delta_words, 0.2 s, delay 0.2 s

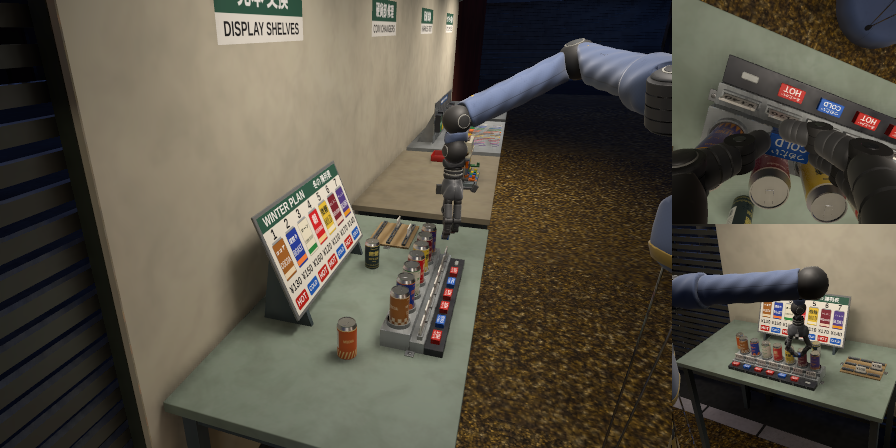R 366 615 1441, -1 100 -5, -5 -5 -100, 22, tips 0 -24 175, 15 5 171, -15 36 179. Base. Camera 797, -1 38 92, 100 1 0

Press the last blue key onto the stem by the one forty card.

R right 57 down 77 away 54 cw 1 close 15t500519493i500500500m500465488 B500500500
